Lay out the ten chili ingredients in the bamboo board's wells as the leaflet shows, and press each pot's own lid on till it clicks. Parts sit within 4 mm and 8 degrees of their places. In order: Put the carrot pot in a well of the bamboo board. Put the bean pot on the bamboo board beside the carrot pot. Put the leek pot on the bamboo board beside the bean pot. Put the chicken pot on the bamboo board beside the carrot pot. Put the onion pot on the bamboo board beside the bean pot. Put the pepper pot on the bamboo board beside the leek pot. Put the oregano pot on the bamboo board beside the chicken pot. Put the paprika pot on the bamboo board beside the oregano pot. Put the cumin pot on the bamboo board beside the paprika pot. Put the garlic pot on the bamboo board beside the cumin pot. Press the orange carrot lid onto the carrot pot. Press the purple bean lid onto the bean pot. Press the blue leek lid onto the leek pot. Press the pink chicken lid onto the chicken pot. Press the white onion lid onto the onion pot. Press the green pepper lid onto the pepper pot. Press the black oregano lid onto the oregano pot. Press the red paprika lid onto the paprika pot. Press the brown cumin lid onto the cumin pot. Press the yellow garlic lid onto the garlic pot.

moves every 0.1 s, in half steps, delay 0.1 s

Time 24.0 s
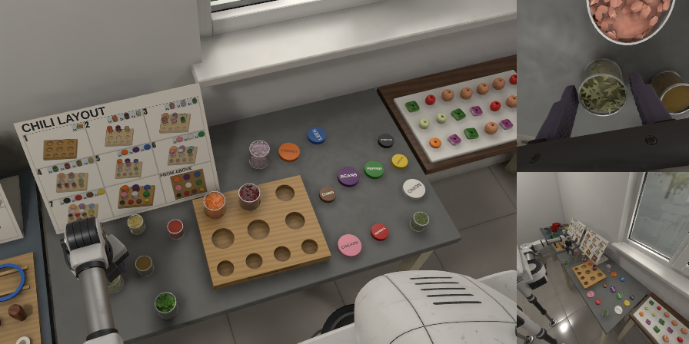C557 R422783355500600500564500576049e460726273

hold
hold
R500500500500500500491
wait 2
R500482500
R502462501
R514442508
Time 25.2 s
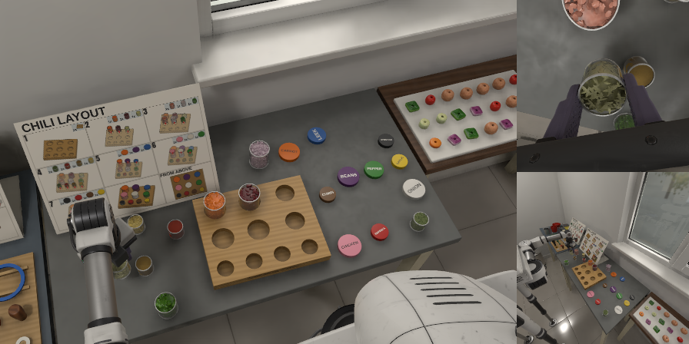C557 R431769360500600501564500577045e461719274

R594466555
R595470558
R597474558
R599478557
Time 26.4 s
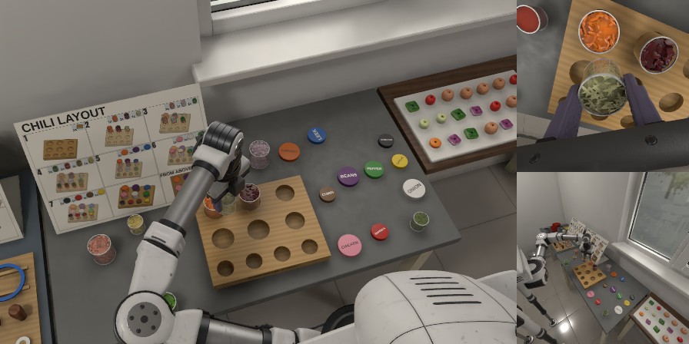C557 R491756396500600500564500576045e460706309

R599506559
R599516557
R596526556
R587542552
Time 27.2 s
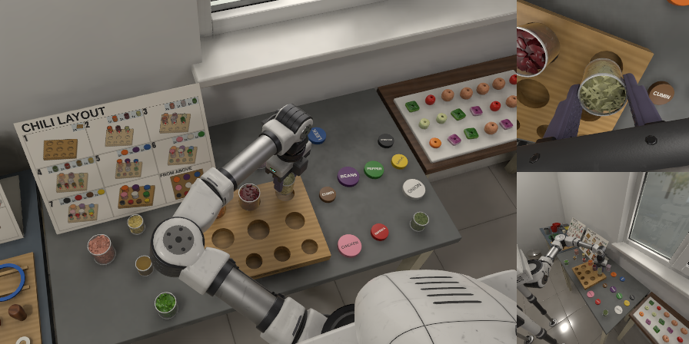C557 R524769416500600500564500576045e470708343

R502510501
hold
hold
R500510500
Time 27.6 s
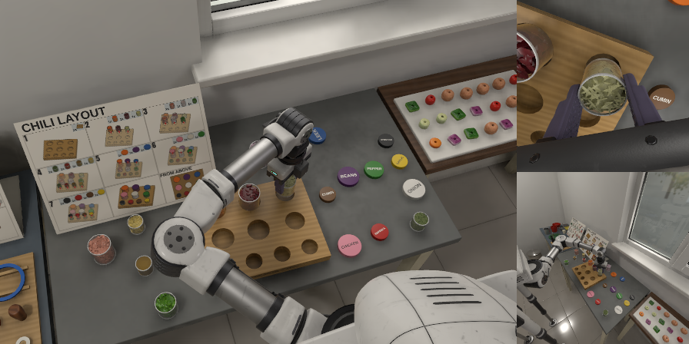C557 R525772416500600501564499576045e470710344

R501524498
R501532498
R500532500
R500528500
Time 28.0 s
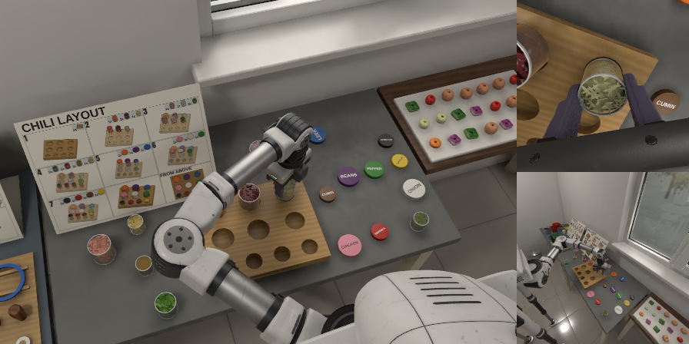C557 R525776416500600501564500576045e470712344

R500520500
R500510500
hold
hold
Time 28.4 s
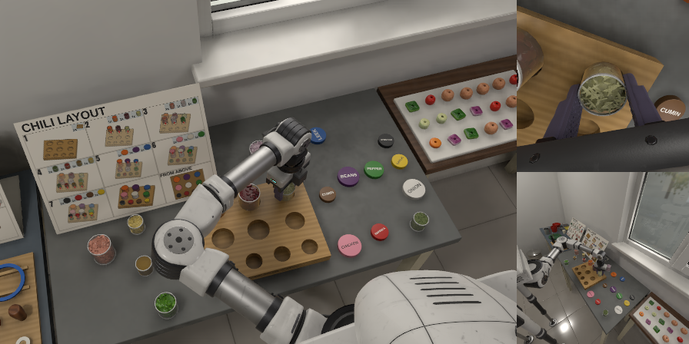C557 R525780416500600501564499576045e469714344

hold
R500500500500500500514
R500500500500500500510
hold
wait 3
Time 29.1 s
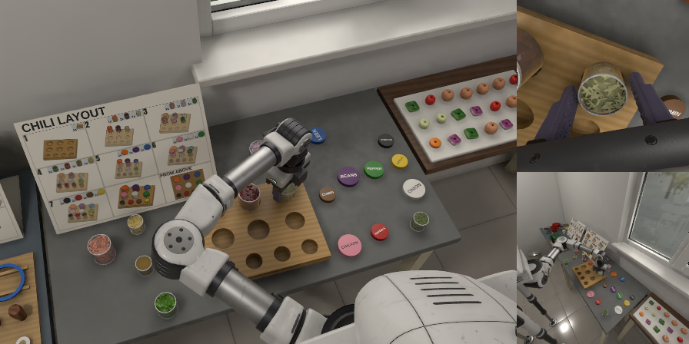C557 R525780416500600501564499576055e469714344

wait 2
R500482500
R500462500
R498438499
R491430496500500500508
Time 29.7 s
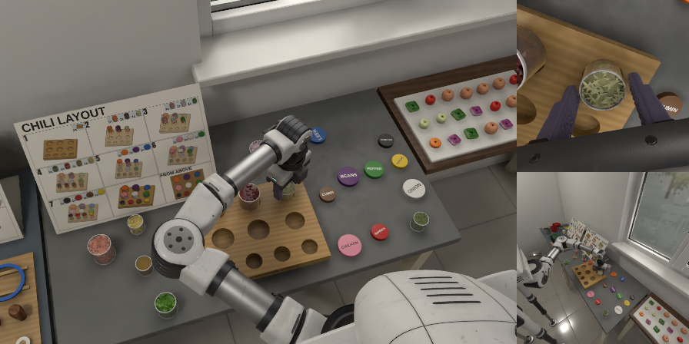C557 R525776416500600501564499576055e470712344

R461444485
R430468475
R406486465
R397494461
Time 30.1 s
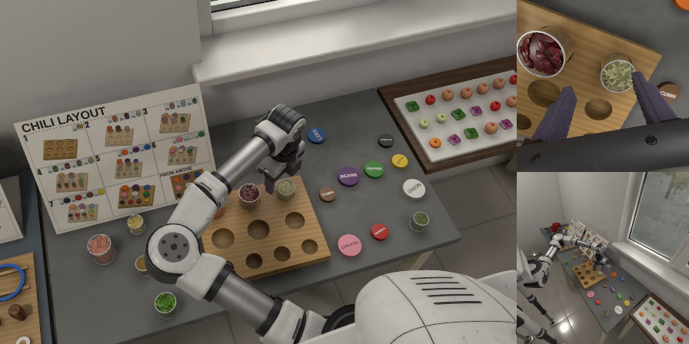C557 R517765413500600501564499576063e467707337

R395496460
R395498460
R395500460
R393502459
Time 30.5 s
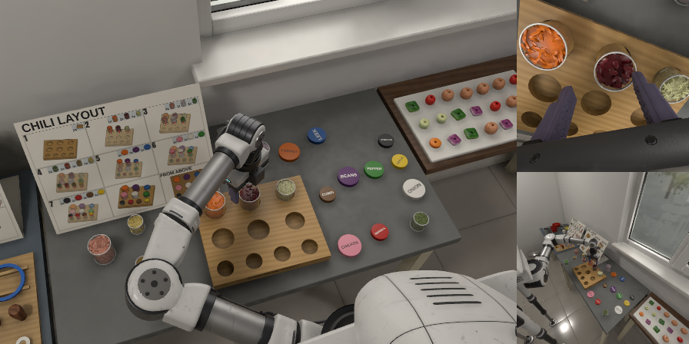C557 R496764405500600501565499576063e461708321

R393502459
R393504459
R393504461
R395506460
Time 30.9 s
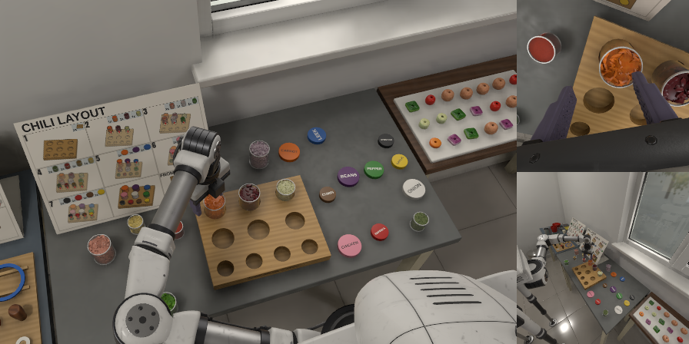C557 R474765397500600501565499576063e458711307

R395506460
R395506460
R393506461
R393508461
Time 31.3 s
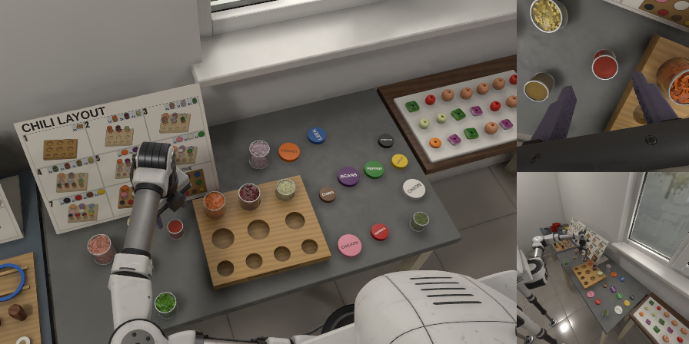C557 R453766388500600501565499576063e458713298

R395510460
R395512460
R397514461
R403516463
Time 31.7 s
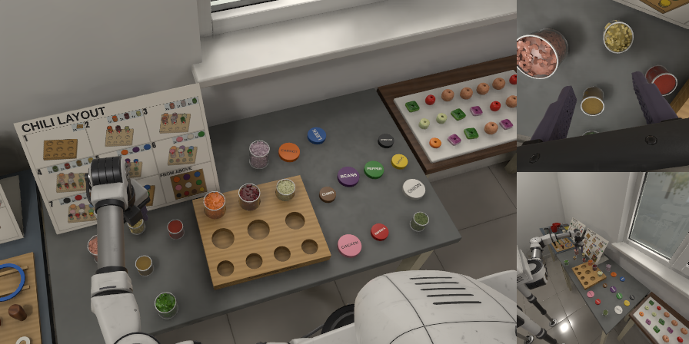C557 R431768380500600501564499576063e457715294

R425518472
R451518483
R477512492
hold
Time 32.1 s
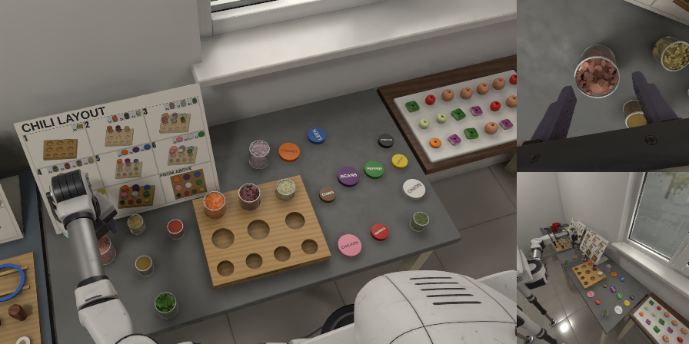C557 R415771374500600500564499576063e457718294

hold
hold
hold
hold
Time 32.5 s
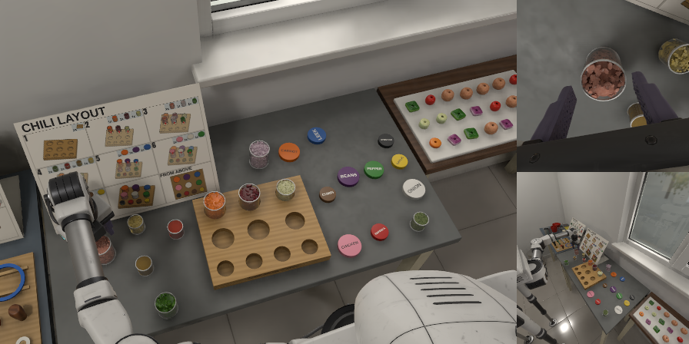C557 R414772374500600500564500576063e457718294

R500512500
R500526500
R500534500
R500532500
R502526501
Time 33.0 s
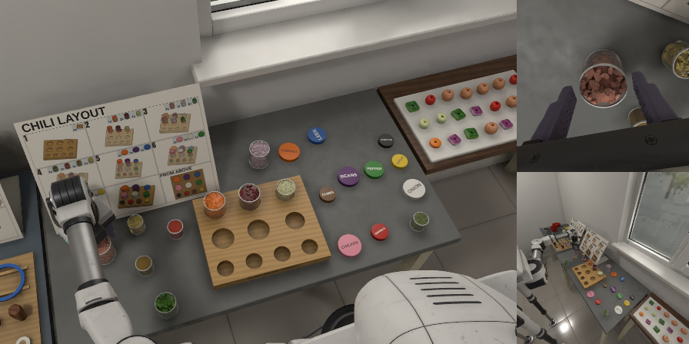C557 R414776374500600500564500576063e457720294

R502516501
R500506500
hold
R500500500500500500481
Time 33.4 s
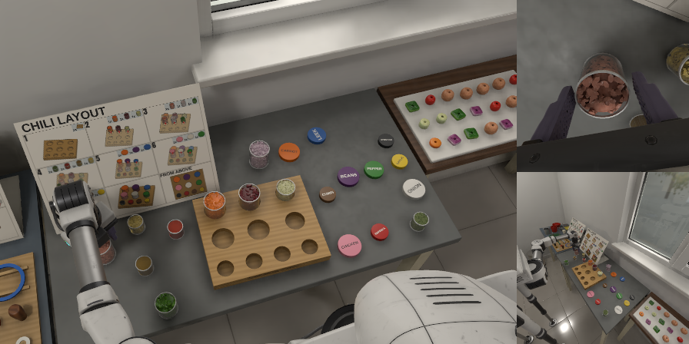C557 R414780374500600500564500576063e457722294

hold
hold
R500500500
hold
hold
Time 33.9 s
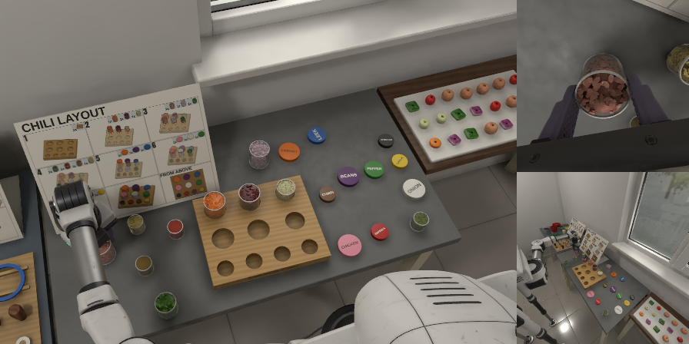C557 R414780374500600500564500576052e457722294

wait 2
R504484500500500500490
R514464502
R543446505500502500500
R574442510500504500500
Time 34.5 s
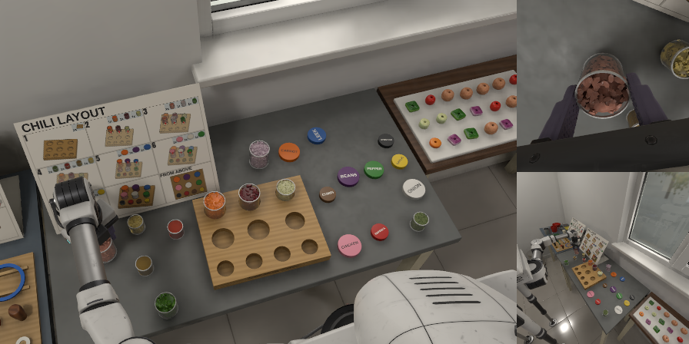C557 R416775374500600500565500576052e457720293

R597448513500506500500
R607462513501506498500
R611474515499506497500
R614482513499506497500
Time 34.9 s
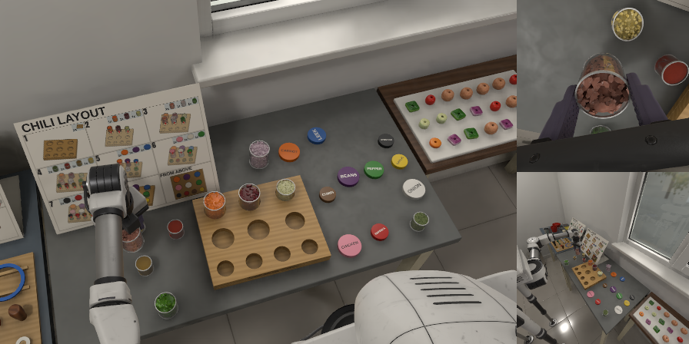C557 R436766377500600501567500574052e458714289

R616488514500506500500
R616492514500506500500
R615496516500506500500
R615502516501506498500
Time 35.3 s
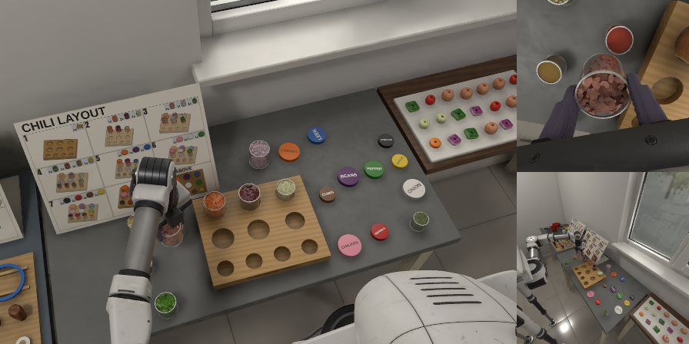C557 R459764380499600500571500571052e459711289

R614508513501506498500
R607512513499506497500
R582516511
R551520507
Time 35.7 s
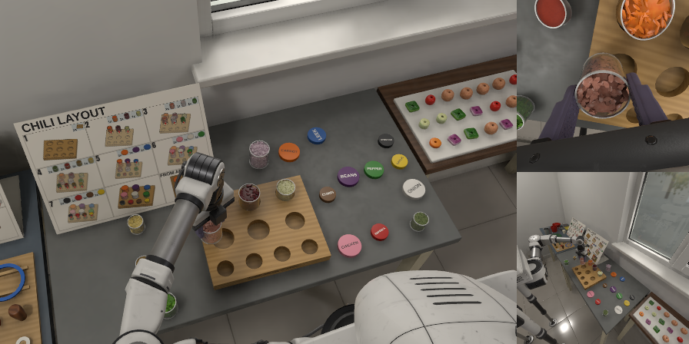C557 R482765382500600500573500568052e458710294

R523514503500502500500
R508504501
hold
hold
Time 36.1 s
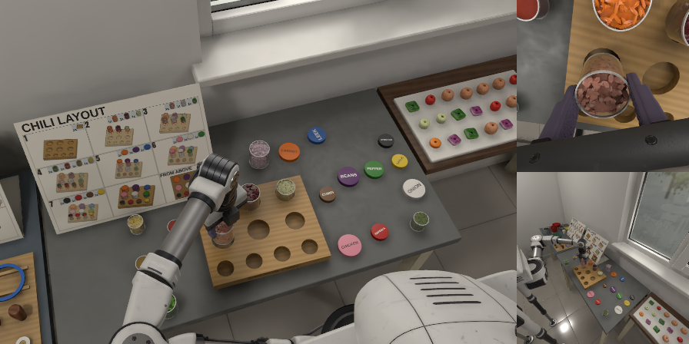C557 R486768383500600500574500567052e458711297

R498512499
R498526499
R500534500
R500532500
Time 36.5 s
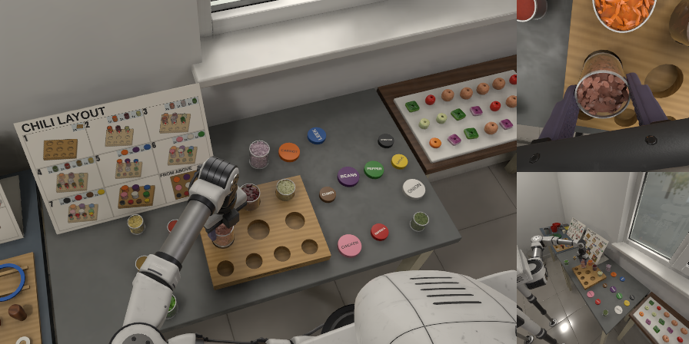C557 R486771383500600500574500567052e458712297

R500526500
R500518500
R500510500
hold
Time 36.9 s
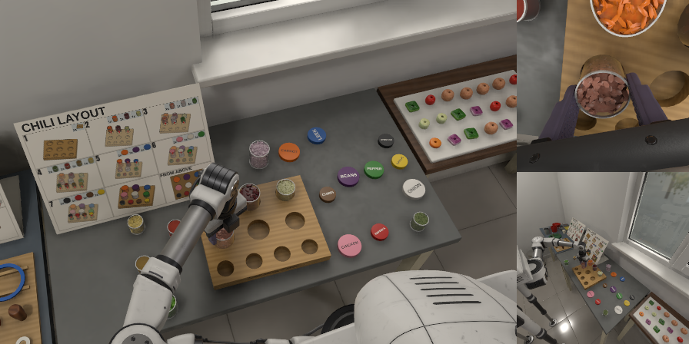C557 R486776383500600500574500567052e457714297

hold
R500500500500500500514
R500500500500500500510
hold
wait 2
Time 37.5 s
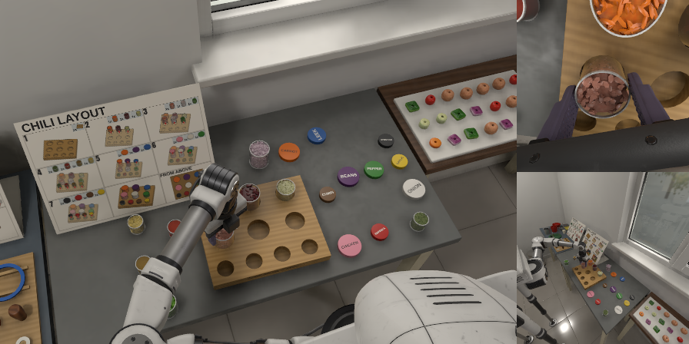C557 R486776383500600500574500567062e457715297

hold
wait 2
R500484500
R500464500
R500442500
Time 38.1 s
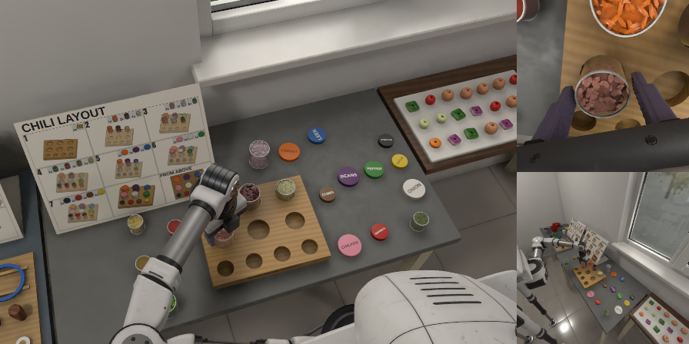C557 R486776383500600500574500567062e457714297

R500432504
R509444530
R521466559
R529488584
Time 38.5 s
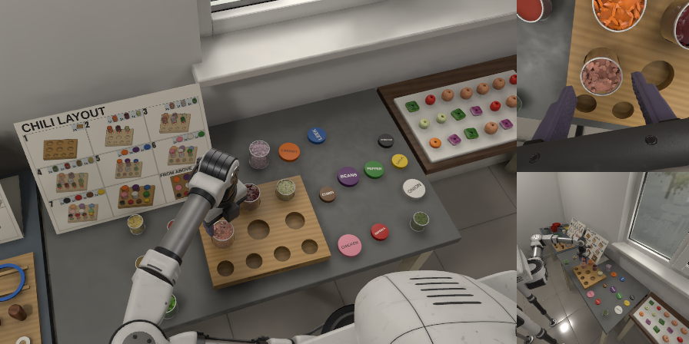C557 R487763385500600500574500567062e459708299

R533500597
R535506602
R535508602
R535510602
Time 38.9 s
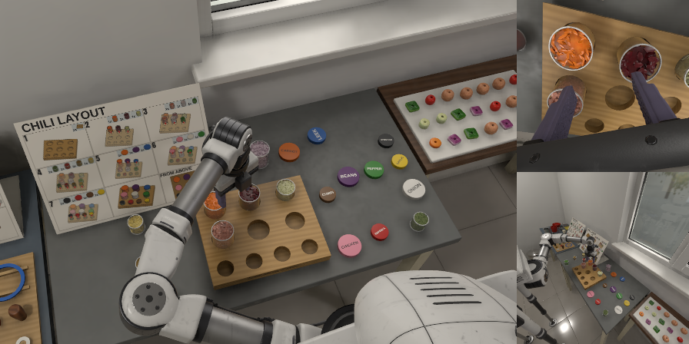C557 R493762404500600500574500567062e461707319

R535514602
R535518602
R535520602
R533524601
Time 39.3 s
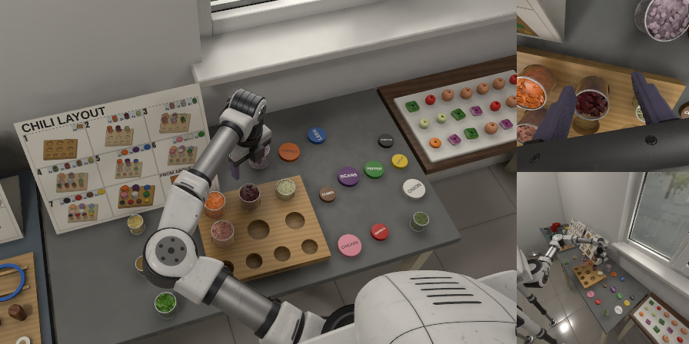C557 R501765424500600499574500567062e468709340

R532528594
R523528568
R514526543
R505516519
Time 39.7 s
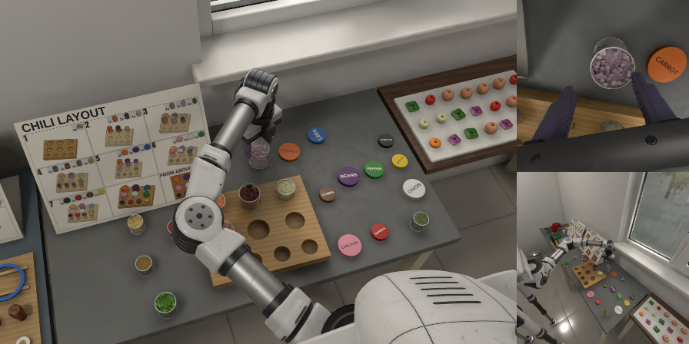C557 R507770443500600499574500567062e478713357

R501506507
hold
hold
R501514498
R501526498
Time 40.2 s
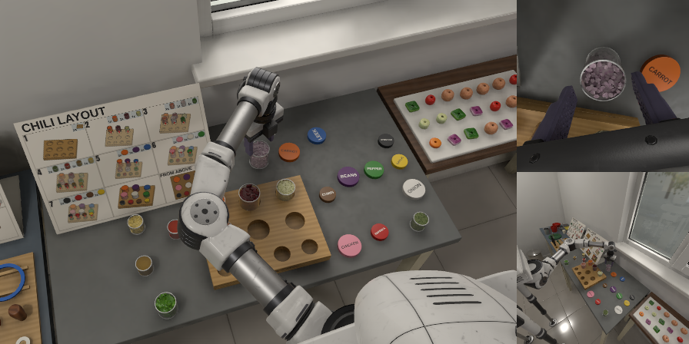C557 R508772445500600500574500567062e480714359

R501536498
R500534500
R500526500
R500514500
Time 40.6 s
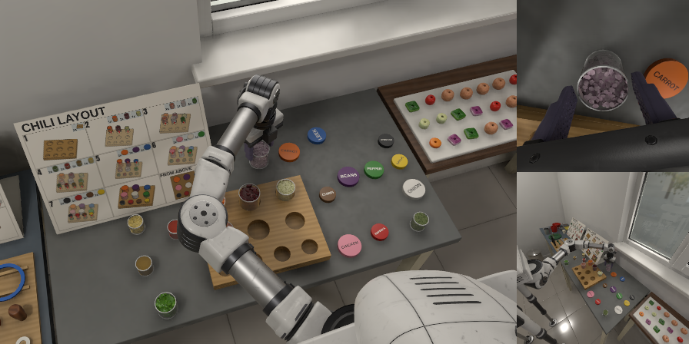C557 R508778445500600500574500567062e479717359

R500506500
hold
R500502500500500500482
hold
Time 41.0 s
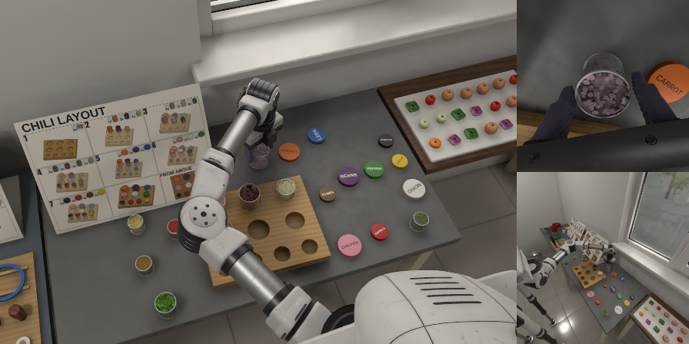C557 R508780445500600500574500567062e479718359

hold
hold
hold
hold
hold
R500500500500500500490
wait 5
R499482497
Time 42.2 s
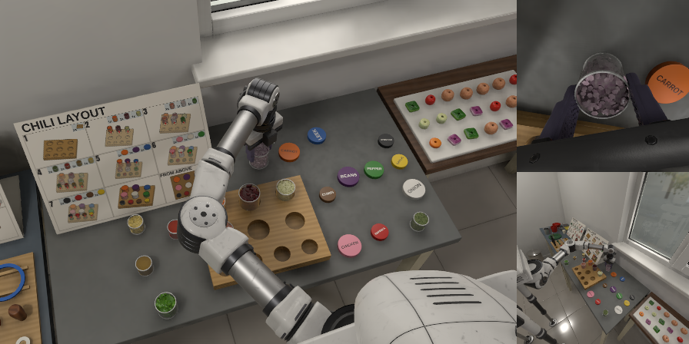C557 R508780445500600500574500567051e479718359

R499464491
R500438470
R500424448
R498422428
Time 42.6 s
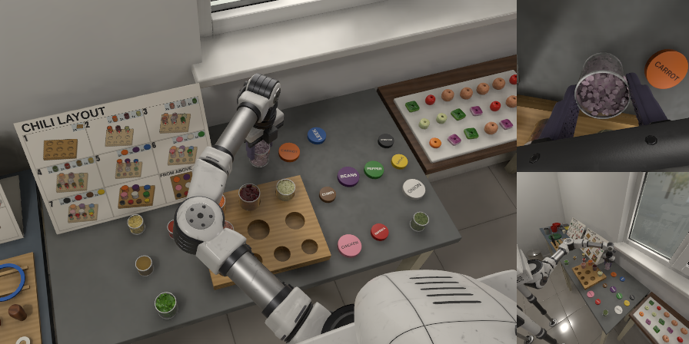C557 R508771441500600500574500567051e478715357

R499430415
R500442407
R499452400
R500464393
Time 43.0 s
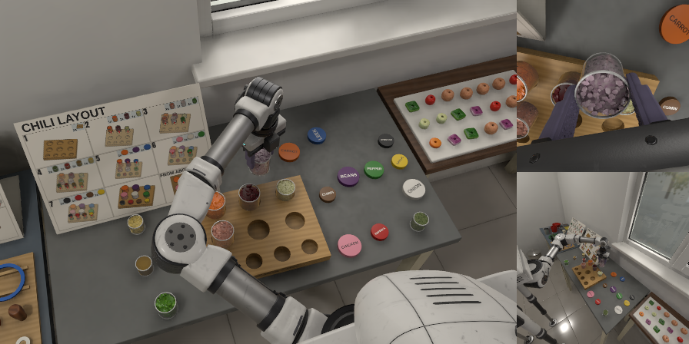C557 R508758424499600501574500567051e471706343

R500476392
R500494392
R500514393
R500544409
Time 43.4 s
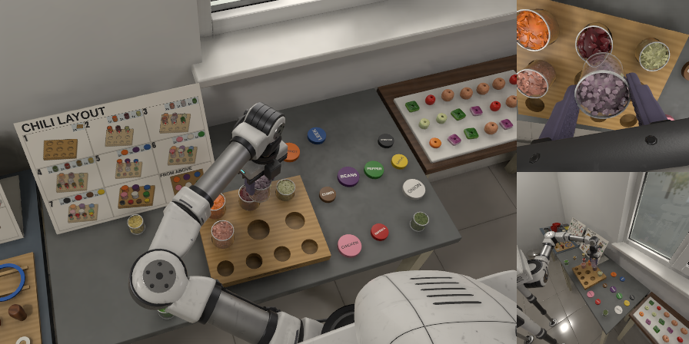C557 R508754402499600501574500567051e464702325

R500566428
R500566459
R501548483
R502526496
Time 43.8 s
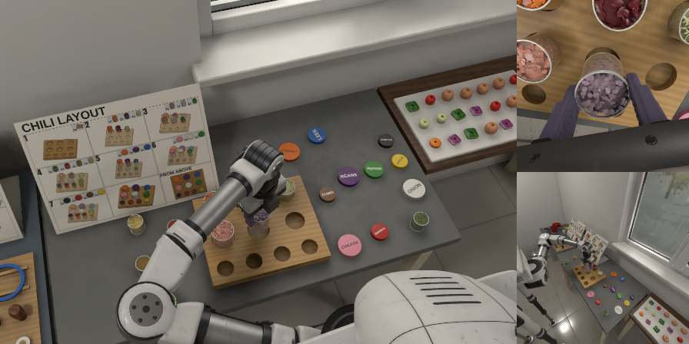C557 R508766390500600500574500567051e460707313

hold
hold
hold
R500512500
R500524500
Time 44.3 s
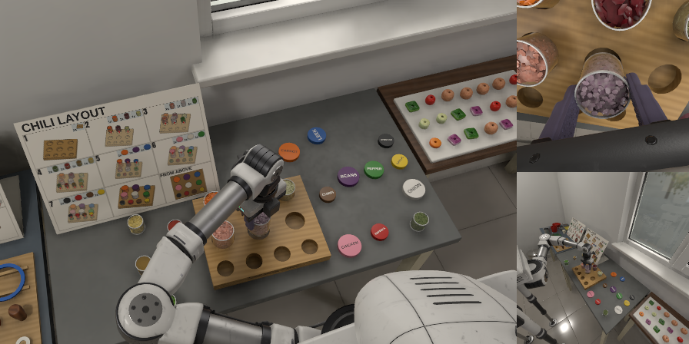C557 R508768389500600500574500567051e459709313

R500532500
R500530500
R500526500
R500518500
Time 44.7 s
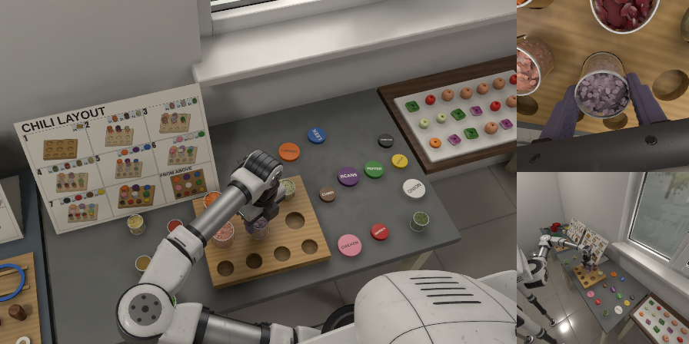C557 R508774389500600500574500567051e459712313

R500510500
hold
hold
hold
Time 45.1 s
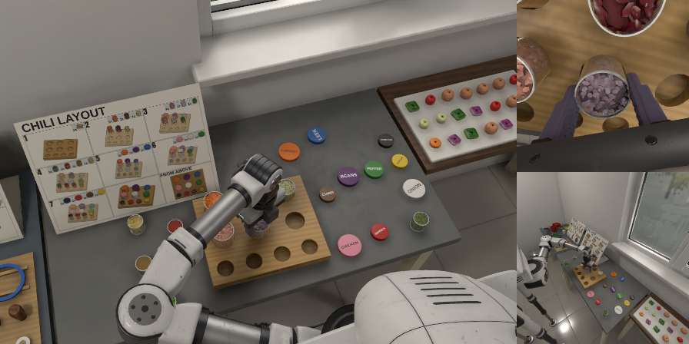C557 R508777389500600500574500567051e459713313

R500500500500500500514
R500500500500500500510
hold
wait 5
R500482500
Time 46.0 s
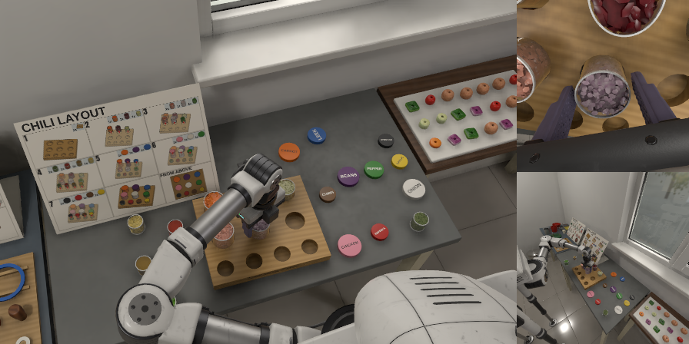C557 R508777389500600500574500567061e459713314

R500462500
R499438497
R494430493500500500496
R470448472
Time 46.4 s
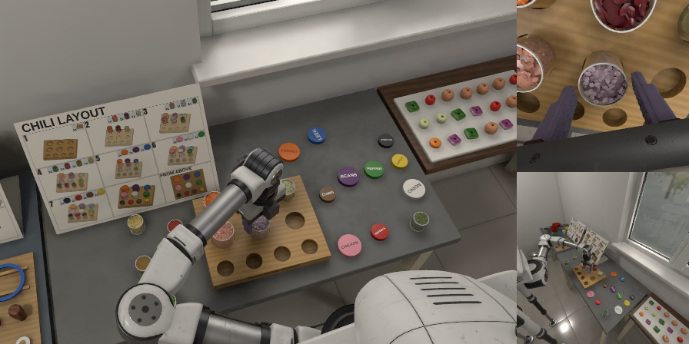C557 R508770389500600500574500567061e459710313

R445474451
R427496432
R421506425
R418512422
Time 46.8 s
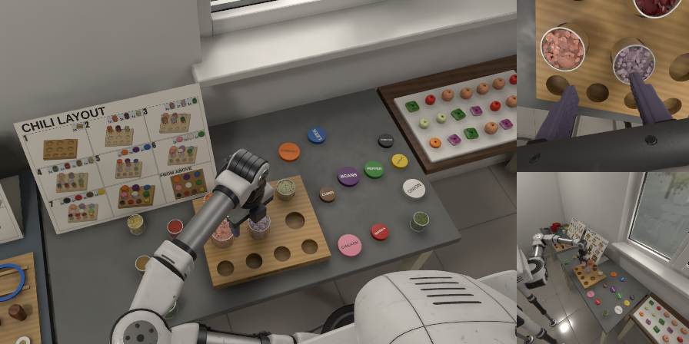C557 R498762381500600501574500567057e459708299

R417514424
R417516424500500500500
R417518424
R417522424
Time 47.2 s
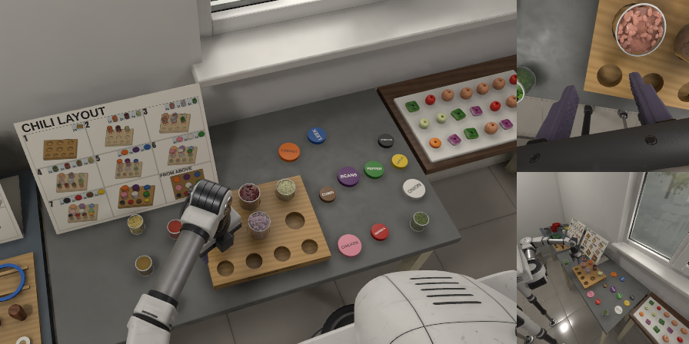C557 R481765365500600501574500567057e461713276

R419524424
R421528425
R425530431
R444530448
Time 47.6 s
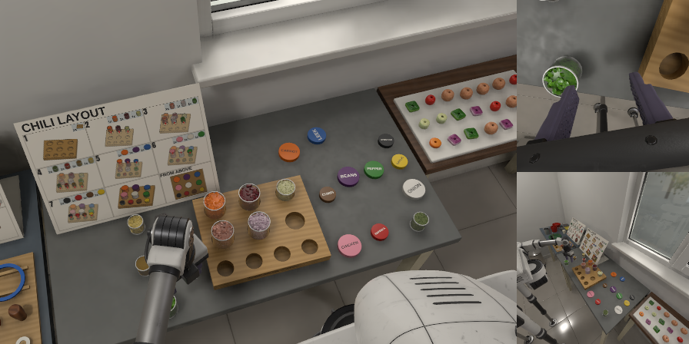C557 R465770349500600501574500567057e467719258

R464526467
R482516486
hold
R500500500
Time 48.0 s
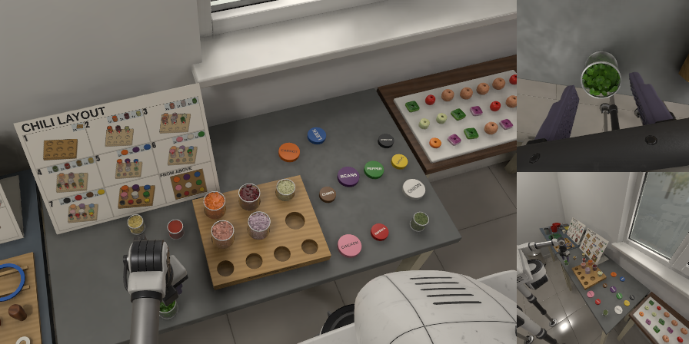C557 R456775341500600501574500567057e470723252

hold
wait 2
R500514500
R498526499
R498534499
